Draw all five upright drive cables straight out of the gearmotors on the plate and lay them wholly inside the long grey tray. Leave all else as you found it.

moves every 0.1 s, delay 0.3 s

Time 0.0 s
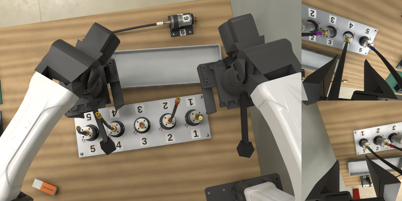C584 R544682263500600498402500480075 L472687261500600498402500481075

hold
R501498501502498502500 L496496503502499499500
R503496502506496504500 L491490508506496497500
R505492502511492508500 L479480511510494495500
R507488501516489512500 L465468512513491494500
R506485500520486514500 L452469510512491495500
R502485498521484514469 L443480507509493497500
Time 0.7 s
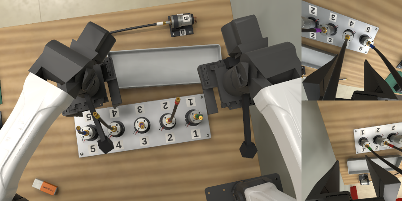C584 R544681264497600503403498476075 L470685263502600502403502478075

R498486496522483515500 L437494506506495500500
R495487494521484514500 L438503506505496501500
R492487493521484514500 L441506507505496501500
R489487492522484514500 L444507507505496501500
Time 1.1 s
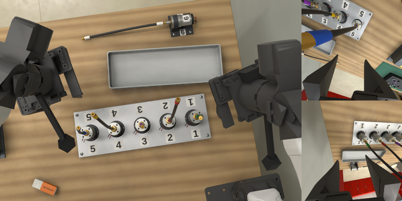C584 R546674264473592530412490453075 L447676268505598518406511467075

R488487491523484513500 L455505506504497501500
R487487490523484512500 L469504503503498501500
R486487490523484512500 L482502501
R485487490523484512500
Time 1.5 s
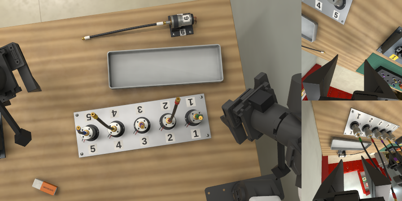C584 R542668261450573547427493432044 L425680272502597523408511463075

R485488490522484512500 L498498499
R485488490522485511500
R487489491519488509500
R491493493514491506500
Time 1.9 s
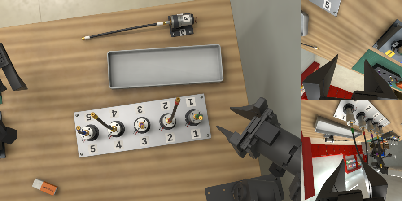C584 R536663257429548553443506418044 L420681272501597524408510461075

R495496496508494504500
hold
hold
hold
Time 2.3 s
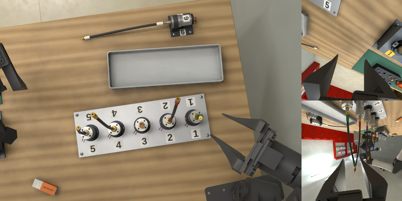C584 R533659255419530551452518414044 L421681272501597524408510461075

R493505504499500500500
R486508509499500499500
R483509512
R484507513500501499500
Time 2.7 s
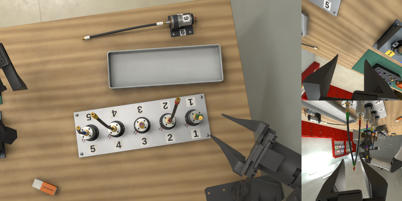C584 R532660255419530550453518414044 L421681272501597524408510461075

R487506510
R489505507499501500462
R493505505498501500500
hold
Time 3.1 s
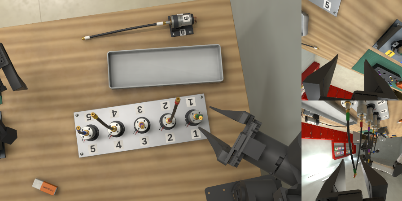C584 R526662259420531550453519414044 L421681272501597524408510461075

hold
R500503501499500500497
hold
hold
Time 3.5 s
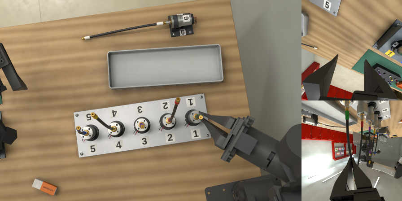C584 R524663260420532551453518414005 L421681272501597524408510461075

R499503501500500500504
hold
hold
hold
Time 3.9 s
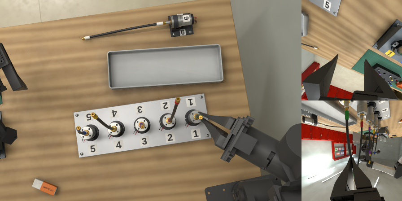C584 R524663260419531550453518414005 L421681272501597524408510461075

R501498500
R501492500
R500482499
R499471500
R499461502
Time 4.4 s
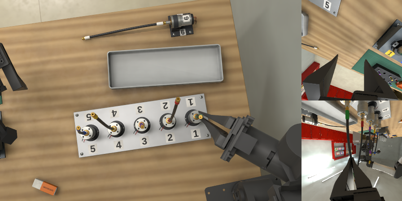C584 R524662261420532550453518414005 L421681272501597524408510461075

R497454503
R497457504
R498470503
R499485500
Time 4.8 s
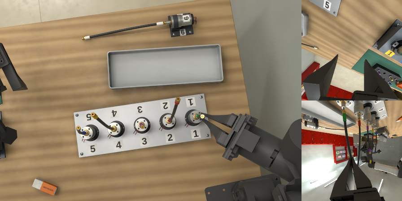C584 R525657260421536549452513413005 L421681272501597524408510461075

R499495500
hold
R500497500500500500500
hold
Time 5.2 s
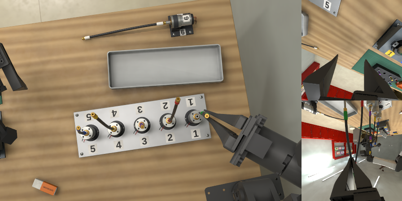C584 R524647261420532551453518414005 L421681272501597524408510461075

R500497500
hold
hold
hold
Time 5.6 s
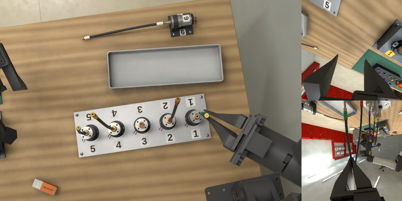C584 R524648261420532550453517414005 L421681272501597524408510461075

hold
hold
hold
hold
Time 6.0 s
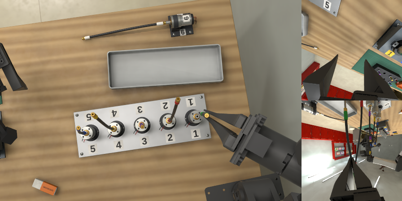C584 R524648261420532550453517414005 L421681272501597524408510461075

R500499511499500496500
R500502524497501491500
R498507541494501484500
R494512551492501478500
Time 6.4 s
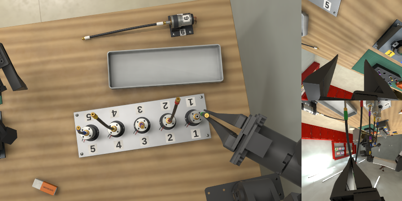C584 R524648261420533550453517414005 L421681272501597524408510461075

R487519557492500472500
R480528555493499469500
R474535542494498468500
R470537529496497467500
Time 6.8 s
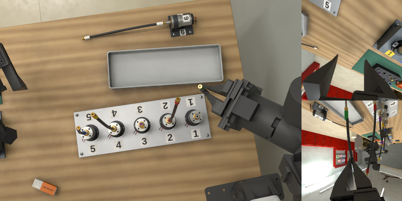C584 R523651278431555547456520413005 L421681272501597524408510461075

R464539518498495467500
R461542510499494467500
R463545503501494467500
R465548501502494468500
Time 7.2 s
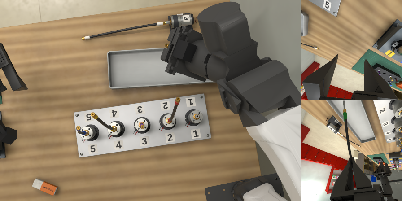C584 R513664293460582541469530410005 L421681272501597524408510461075

R469550501502494469500
R473548502503495472500
R481538502502496479500
R489526501502497486500
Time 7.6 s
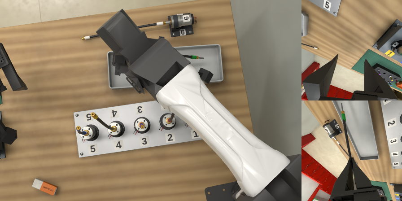C584 R498683296496592540492540409005 L421681272501597524408510461075

R494513500501498492500
hold
hold
hold
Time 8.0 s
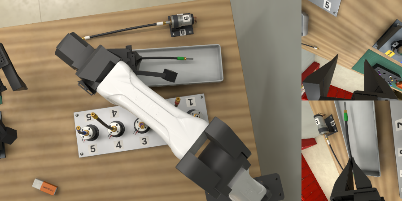C584 R492696296517589542508542409005 L420681272501597524408510461075

hold
hold
hold
R499513500
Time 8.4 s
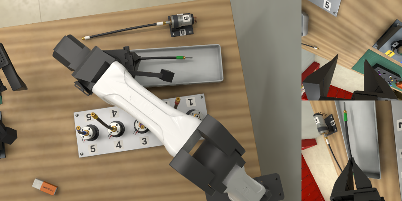C584 R492696296517589542508541409005 L421681272501597524408510461075

R499523499
R500527498
R501525497
R502520497500500498500
